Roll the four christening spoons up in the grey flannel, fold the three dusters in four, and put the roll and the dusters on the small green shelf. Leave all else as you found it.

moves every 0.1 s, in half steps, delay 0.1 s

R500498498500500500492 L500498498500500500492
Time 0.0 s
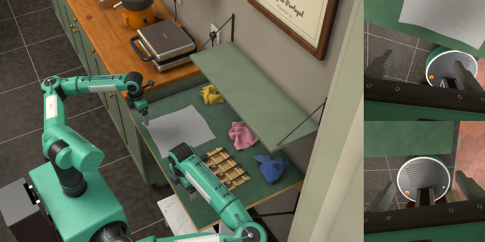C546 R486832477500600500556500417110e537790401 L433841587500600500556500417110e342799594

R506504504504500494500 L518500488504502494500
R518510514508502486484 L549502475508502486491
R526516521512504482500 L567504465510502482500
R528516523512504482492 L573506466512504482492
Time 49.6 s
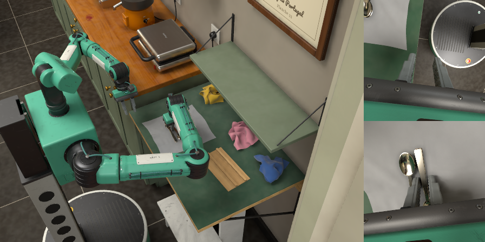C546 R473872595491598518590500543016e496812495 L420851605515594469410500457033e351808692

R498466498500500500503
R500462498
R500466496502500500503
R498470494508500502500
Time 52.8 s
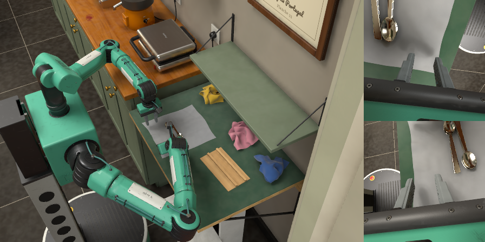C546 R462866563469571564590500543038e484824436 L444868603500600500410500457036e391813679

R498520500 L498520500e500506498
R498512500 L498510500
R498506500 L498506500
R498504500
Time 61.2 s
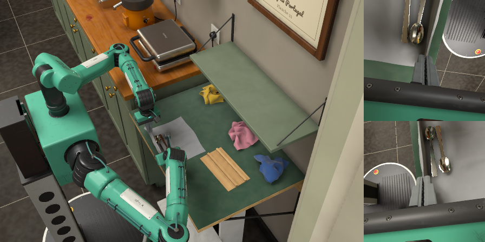C546 R461862546470571564590500543002e475817419 L443864586499600500410499456002e404812670

R522506512 L524504513500500498500
R522506512 L522508512
R522506512 L520508512
R518508510 L518508510
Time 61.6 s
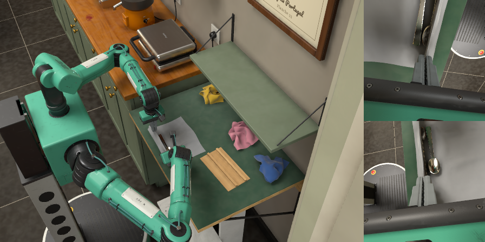C546 R466863549469571564590500543002e477819422 L449865589500600500410500457002e404813670

R516508510 L518506510
R514506510 L516506508
R516508508 L514508508
R514508508 L512510508
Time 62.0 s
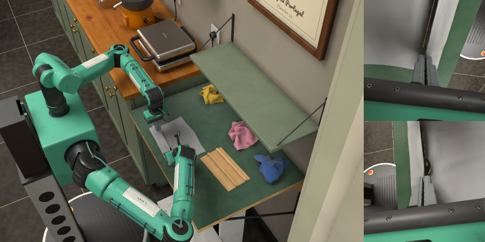C546 R471865551470571564590500543002e478820425 L453867591500600500410500457002e404813670

R512508508 L512510508
R506506504 L508506506
R502504502 L502502502
hold
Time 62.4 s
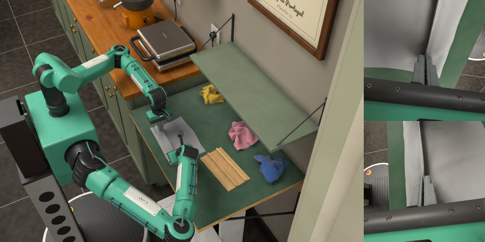C546 R473867553470571564590500543002e479822426 L456869593500600500410500457002e404814669

R498498500
hold
hold
hold
R502500502500500500511 L502500502500500500511
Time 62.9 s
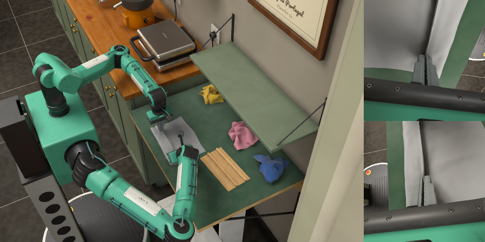C546 R474867553470571564590500543002e479822426 L456869592500600500410500457002e404814669

R506502504500500500524 L506500504500500500524
R508502506 L510502506
R510500508500500500512 L512502506500500500512
R512500508e508498512 L512500506
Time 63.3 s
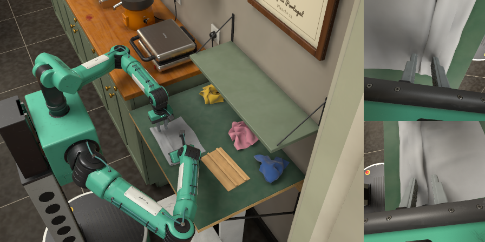C546 R475868554470570564590500543036e479822427 L458870593500600500410500457036e404814669

R514500508500500500508 L514498508500500500508
R516498510 L518498510
R522496512500500500506 L522498512500500498506
R528496515 L526498515
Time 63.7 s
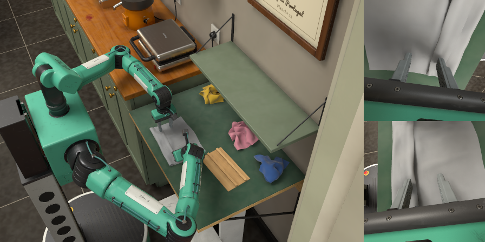C546 R479868556469570564590500543052e481822429 L462870595500600500410500457052e405814668

R530498517500500500506 L530498517500500500506e508494494
R526498517 L528498515e508494494
R520498512500500498505 L520498512498500498505e504494498
R510494506 L508494506492500494500e490504508
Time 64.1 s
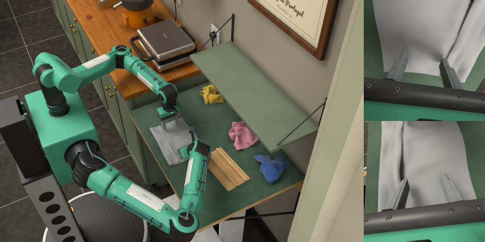C546 R486868559469570564590500543063e483823433 L468870598500600500410500457063e406813668

R498492500500500500504 L498490500484500492504e474512519
R488486496 L486484494478500490500
R482484492500500500504 L480480490474500487504
R478480490 L476478485472500485500
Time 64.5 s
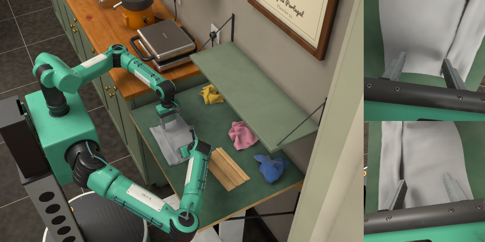C546 R485866559469570564590500543071e483823434 L468868598506599487410500457071e401815671

R476480489500500500504 L474476485470500485504
R476484489 L472480485472500487500
R476488489 L474486487472500487500
R478492490 L478494490472500487500
